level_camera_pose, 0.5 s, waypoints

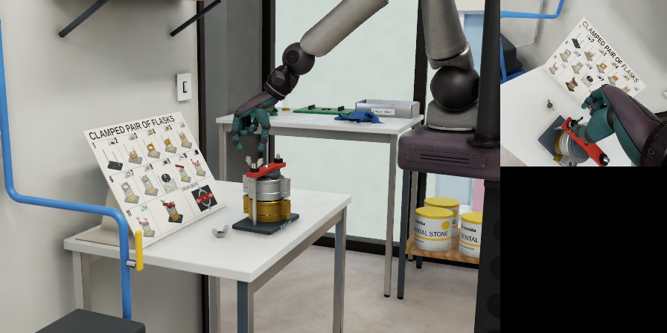R 0 264 1516, 1 100 0, -97 1 25, 22, tips 14 21 124, 16 73 125, 6 44 74, -10 41 65, -22 39 58. Camera 482, 0 20 98, 100 0 0
R500566629501600500403501525022t500500500i500500500m500500500r500500500l500500500

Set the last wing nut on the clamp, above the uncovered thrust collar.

R482607620500600500430500572022r500499501
